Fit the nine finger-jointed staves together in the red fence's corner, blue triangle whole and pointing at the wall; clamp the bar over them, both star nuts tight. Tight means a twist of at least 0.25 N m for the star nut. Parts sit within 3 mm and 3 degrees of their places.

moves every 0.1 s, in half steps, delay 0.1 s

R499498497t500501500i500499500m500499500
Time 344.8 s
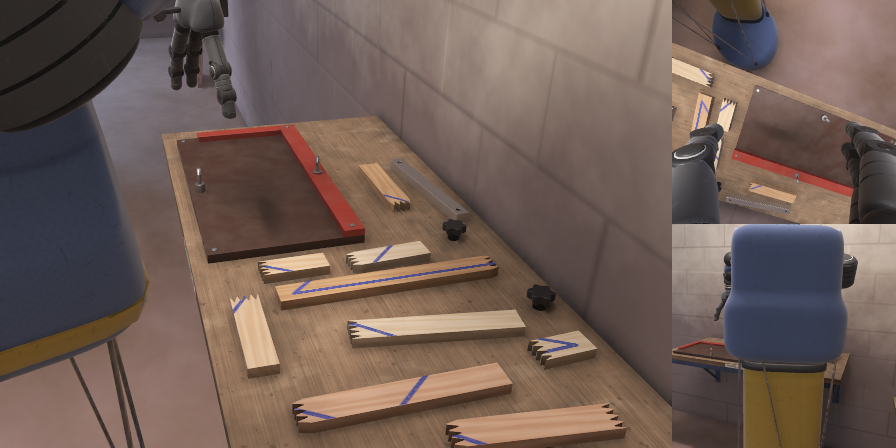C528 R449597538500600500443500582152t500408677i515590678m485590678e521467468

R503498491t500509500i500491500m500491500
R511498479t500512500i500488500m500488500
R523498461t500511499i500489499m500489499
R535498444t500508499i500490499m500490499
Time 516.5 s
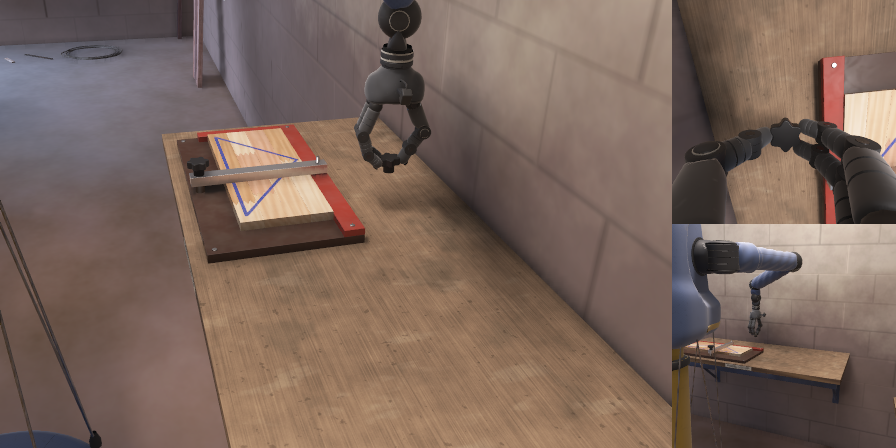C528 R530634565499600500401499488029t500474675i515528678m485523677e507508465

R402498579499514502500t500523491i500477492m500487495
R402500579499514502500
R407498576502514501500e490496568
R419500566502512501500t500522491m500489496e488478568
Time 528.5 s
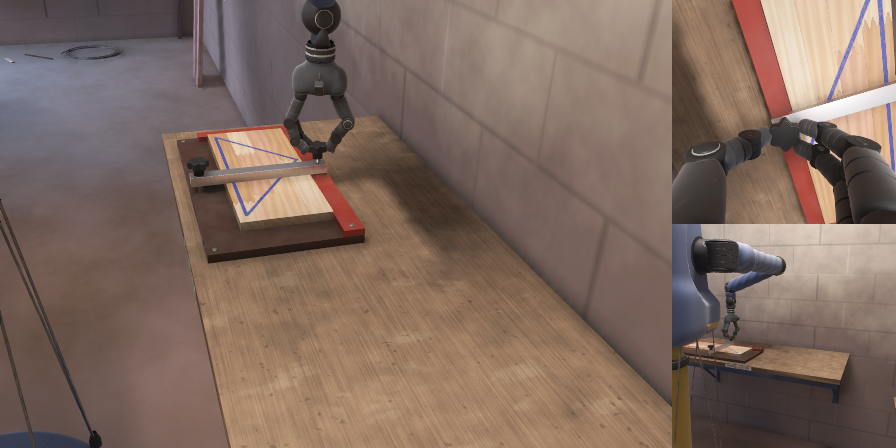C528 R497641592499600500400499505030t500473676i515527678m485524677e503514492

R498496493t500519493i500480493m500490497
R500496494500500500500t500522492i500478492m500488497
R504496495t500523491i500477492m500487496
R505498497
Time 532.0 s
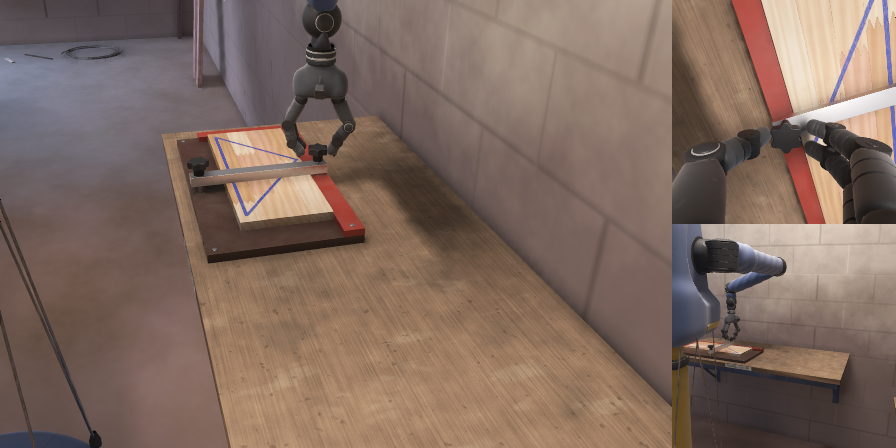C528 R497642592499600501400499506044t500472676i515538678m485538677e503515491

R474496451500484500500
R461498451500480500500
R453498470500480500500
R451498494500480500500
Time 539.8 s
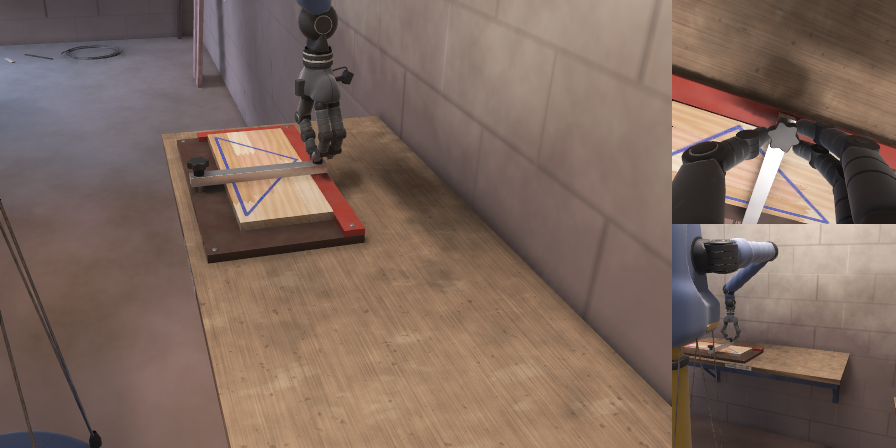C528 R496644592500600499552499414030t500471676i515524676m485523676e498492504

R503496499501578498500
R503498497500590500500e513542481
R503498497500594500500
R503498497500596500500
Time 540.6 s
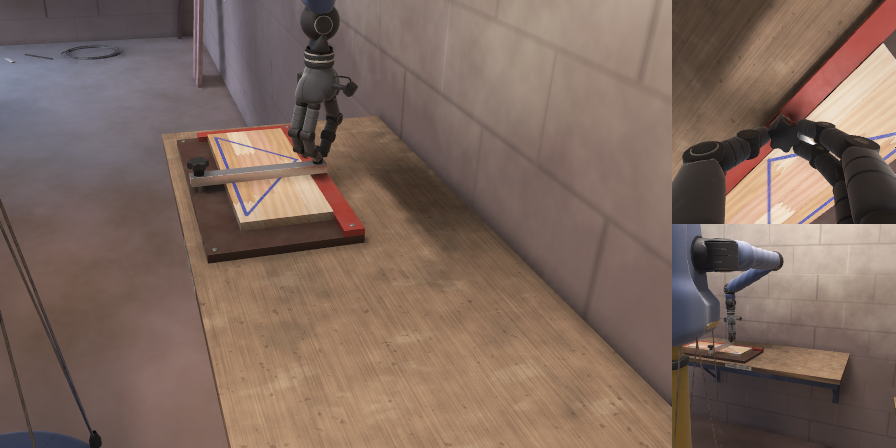C528 R496644592499600500439499421030t500471676i515525676m485523677e502507496

R504498493498564499500
R503498492498558499500i500480493m500480492
R503498491500558500500
R501498490501558498500e505522485
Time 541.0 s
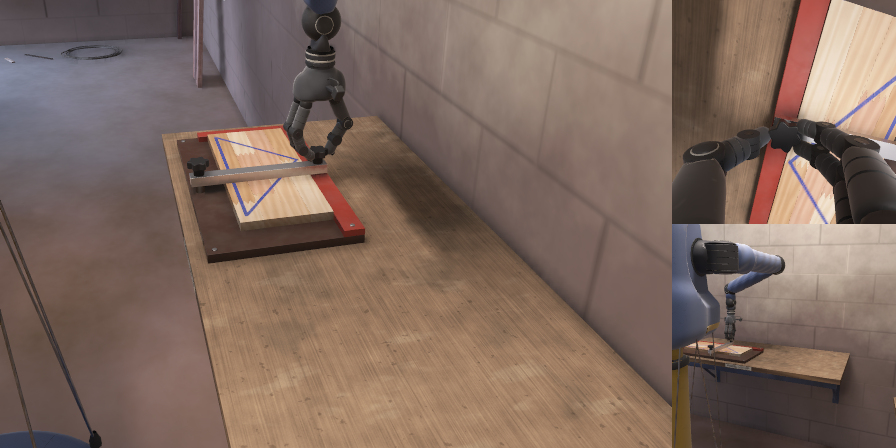C528 R497644592498600500409498458030t500472676i515525677m485524677e503513493

R501498490499558497500e503520492
R501498490498558499500e503524492
R501498490498558499500e501522490
R499498489498558499500
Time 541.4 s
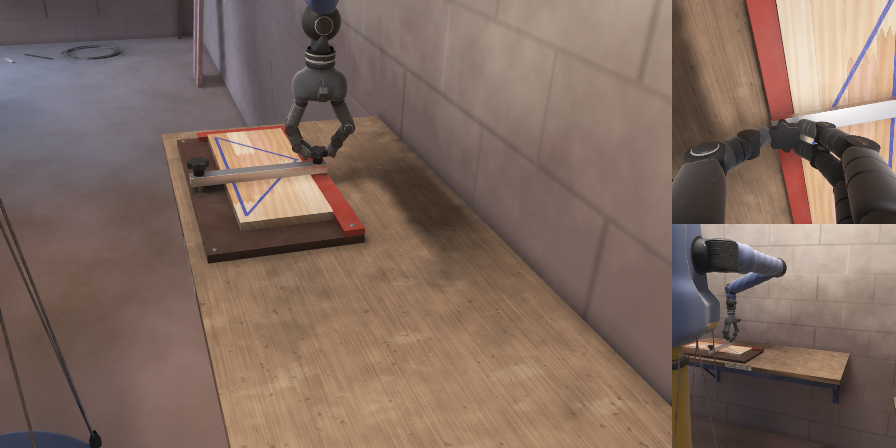C528 R497644592498600501400498499030t500472676i515526677m485524677e503517490

R499498489498558499500
R497498489498558499500
R497498489498558499500
R497498489498558499500e500508494
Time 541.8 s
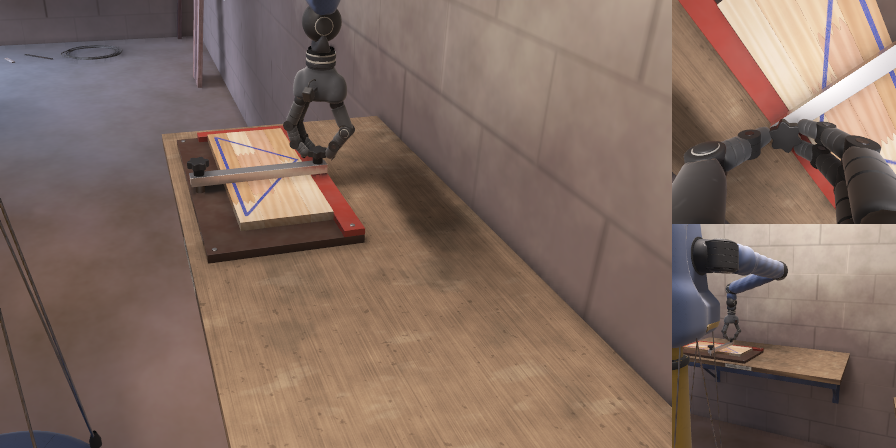C528 R497644592498600502411498545030t500473676i515526677m485525677e504523488

R495498490498558499500e499486502
R494498492498558499500e499494502
R494498492498558499500e500508500
R494498492498558499500
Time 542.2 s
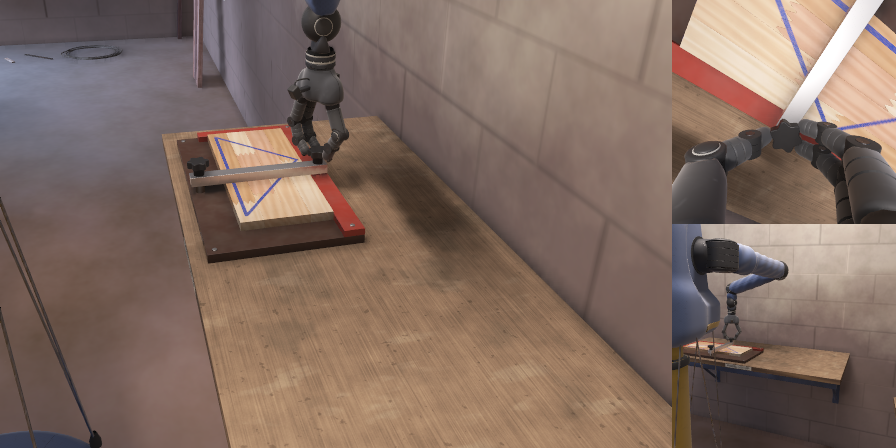C528 R497644592499600503432497574030t500474676i515527677m485526677e504521487

R494498492498556499500e499506502
R494498494498544499500e499492510
R494498494498530499500e499488510
R497496501500490500500e499512502
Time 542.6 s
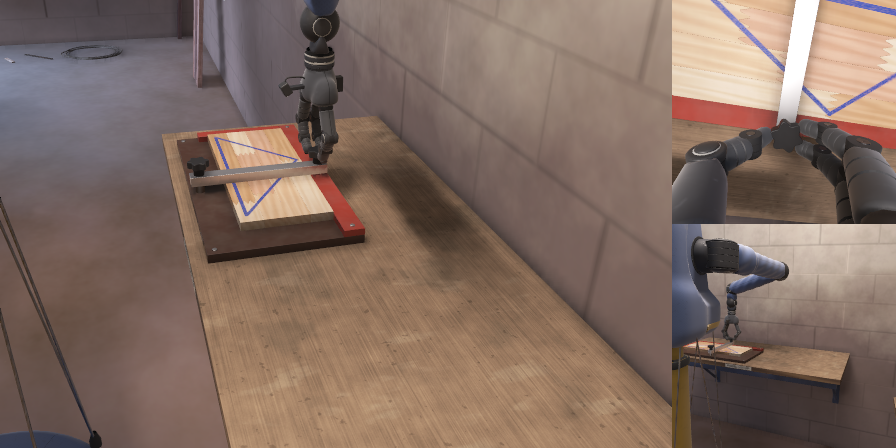C528 R497644591500600503466497594030t500474676i515528677m485526677e504520487

Re499516502
hold
hold
hold
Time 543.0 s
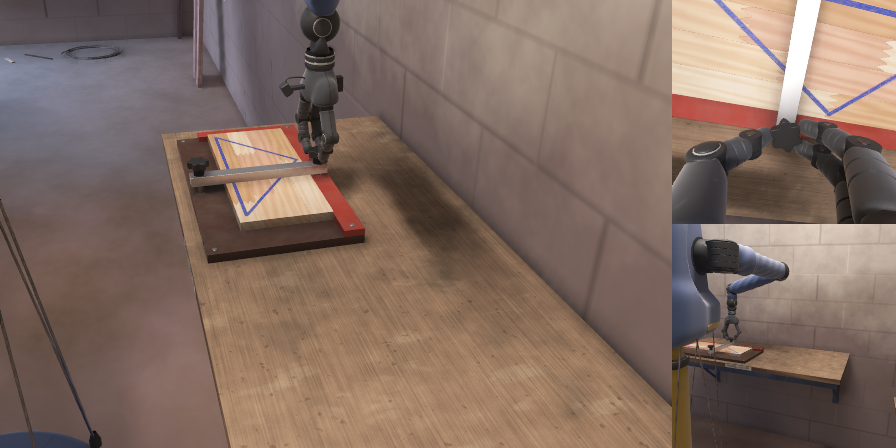C528 R497644591500600504460496592030t500474676i515528677m485526677e504522486

R496496499498512499500
R496496499498522499500
R496496501500526500500
R496496501500528500500
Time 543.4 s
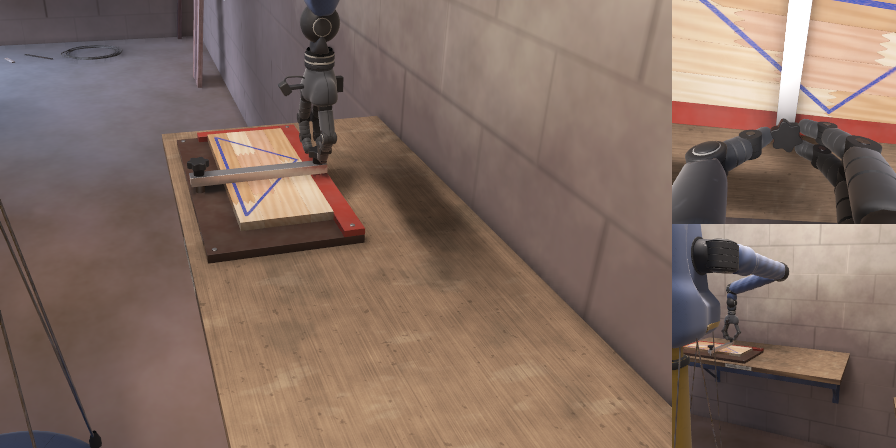C528 R497644591500600503468497595030t500474676i515528677m485526677e504523486

R496496501498530499500
R497496501498532499500e498488512
R497496501499532497500e498472512
R497496501501528498500
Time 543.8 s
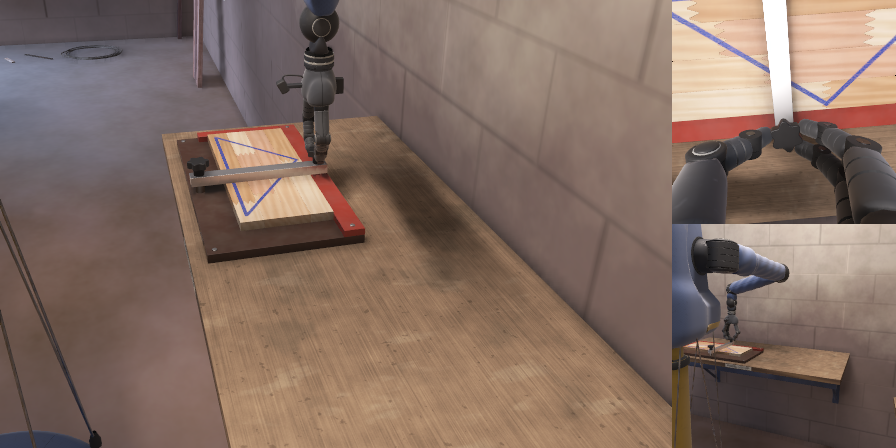C528 R497644591500600503487497599030t500474676i515528677m485526677e504523486

R497496501500518500500
hold
hold
Rt500522491i500483495m500484495
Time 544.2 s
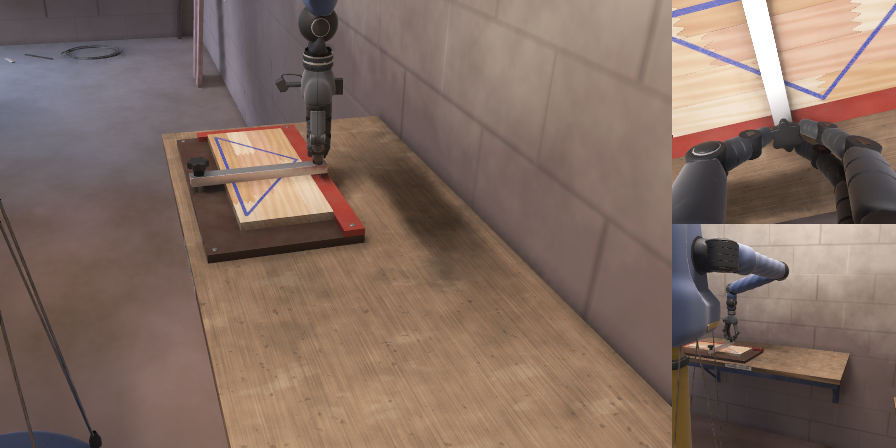C528 R497644591501600504499496600030t500474676i515527677m485525677e504521487

Rt500508498i500494499m500494499
Rt500499500i500501500m500501500
Rt500498500i500502500m500502500
R497498501498504499500t500497500i500503500m500503500
Rt500497500i500504500m500504500
Rt500488500i500510500m500510500
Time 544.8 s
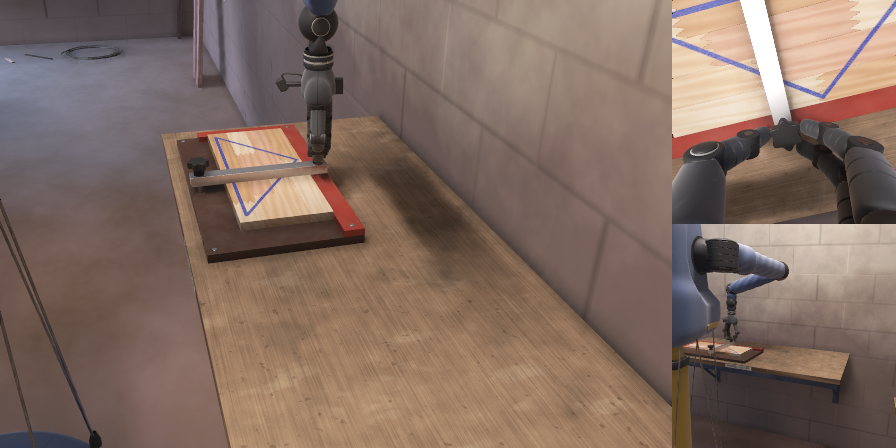C528 R497644591501600503500497600036t500471676i515530677m485528677e504521487

Ri500508500
Rt500492500m500507500
Rt500498500
R497494501
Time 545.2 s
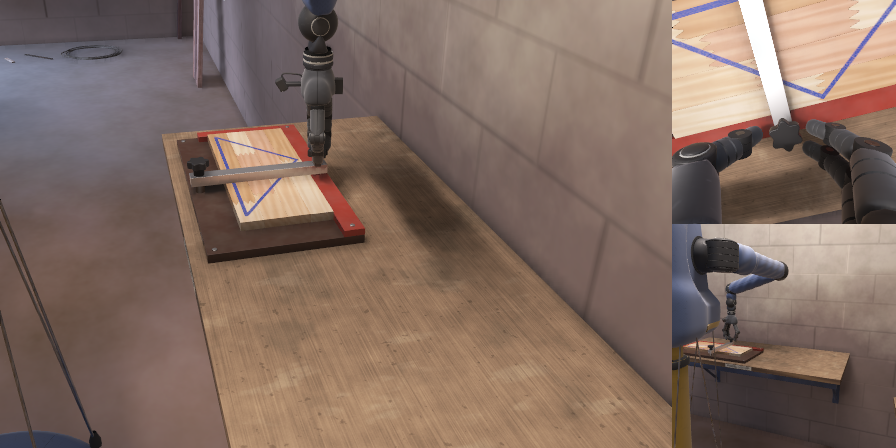C528 R497644591501600503501497600055t500460676i515538677m485537677e504521488

R497482501
R496466501i500500501m500501501
R492442499
R480422496e501420498
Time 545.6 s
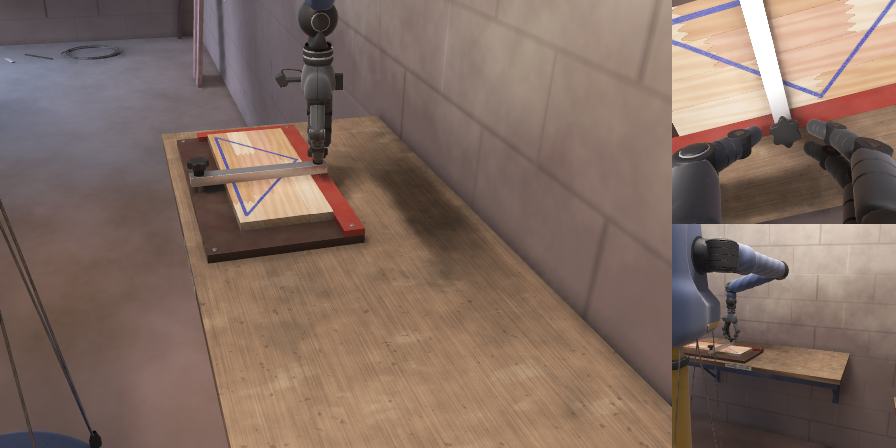C528 R497640591501600503501497600056t500460676i515539678m485538678e504520487

R449424487500500500500e496394505
R417436478e494406500
R398450472e496444494
R393460468e498476493
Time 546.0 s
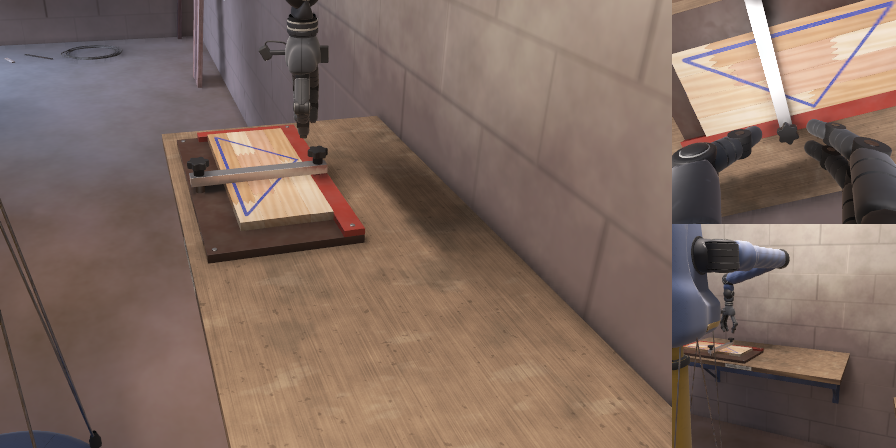C528 R487626589502600503501497600057t500460676i515539678m485539678e503501486

R401466473e499484497
R413472477e497484503
R436480485e496474507
R457486490e492462510
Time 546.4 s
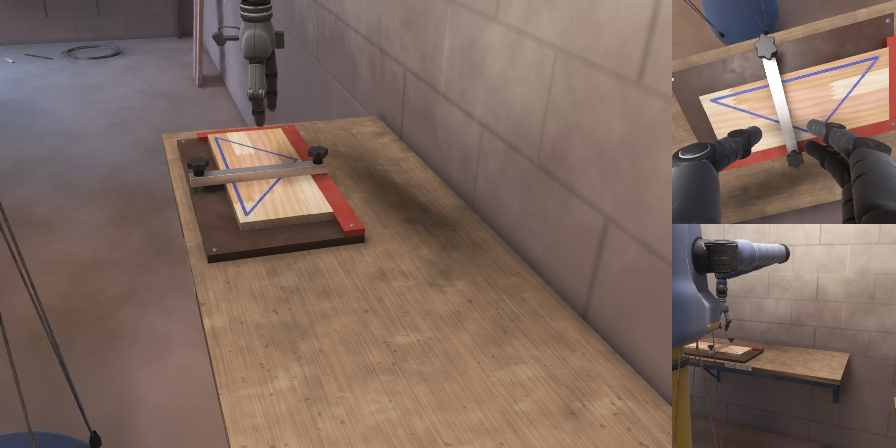C528 R467619582502600504501496600057t500460676i515539678m485539678e503495486

R478490497e493468508
R490496499
hold
hold
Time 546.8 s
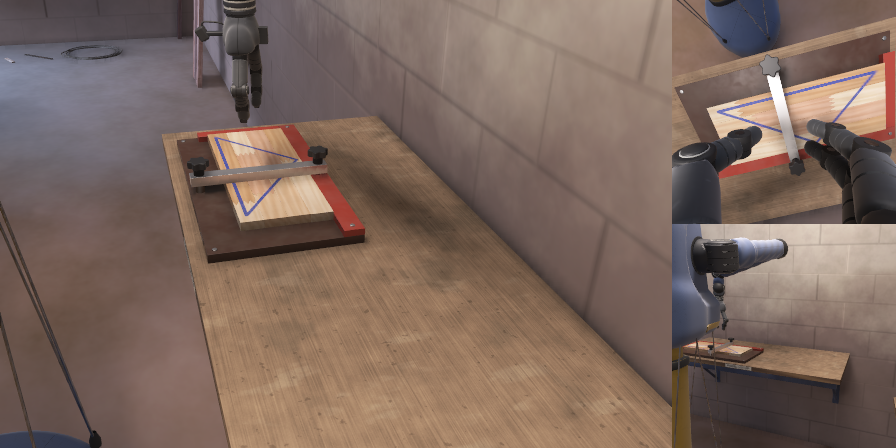C528 R461617581502600503501497600057t500460676i515539678m485539678e501489488

hold
hold
hold
hold
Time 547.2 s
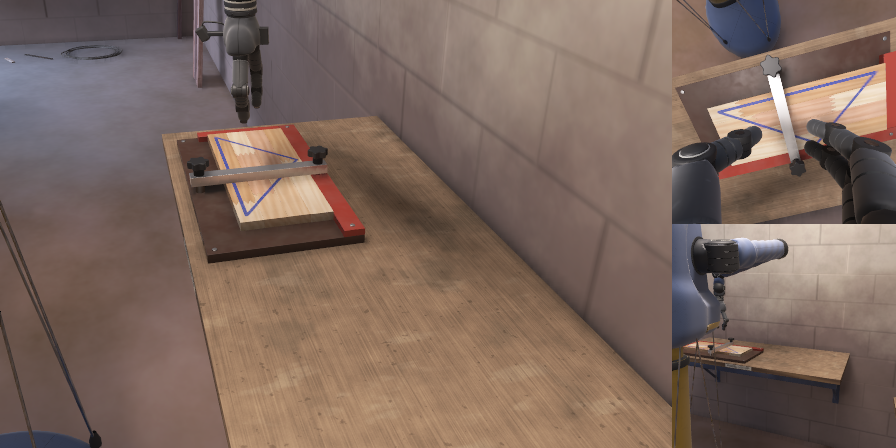C528 R461617580501600503501497600057t500460676i515539678m485539678e501489488

hold
hold
hold
hold
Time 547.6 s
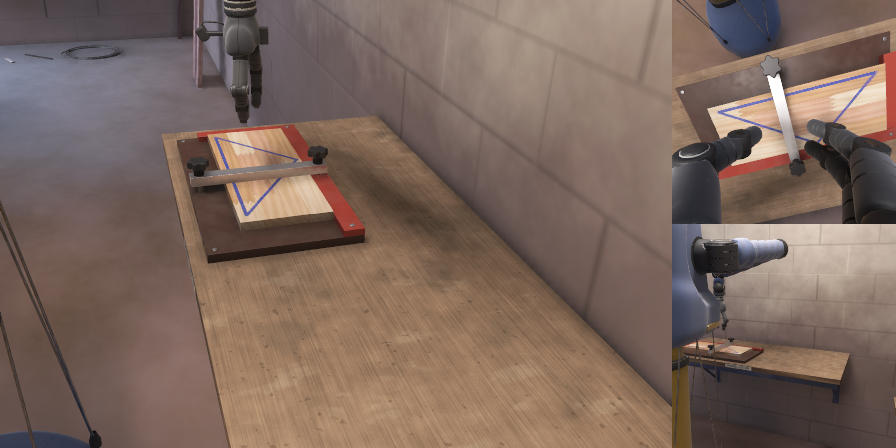C528 R461617580501600503501497600057t500460676i515539678m485539678e501489488

hold
hold
hold
hold
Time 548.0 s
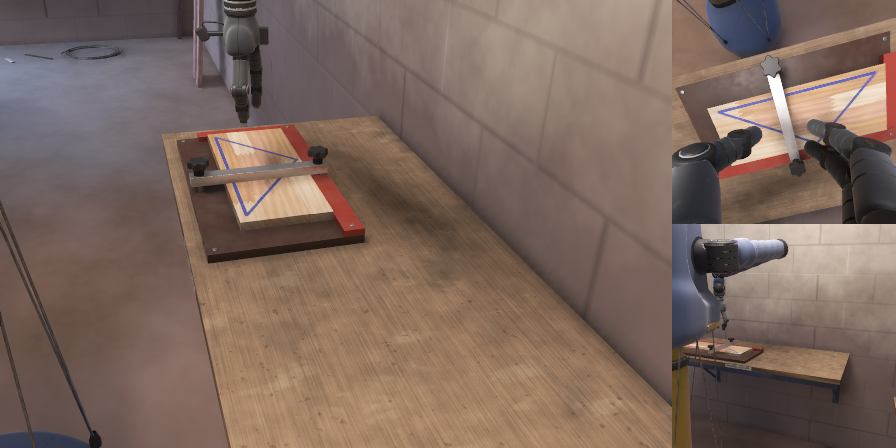C528 R461617580501600503501497600057t500460676i515539678m485539678e501489488

done
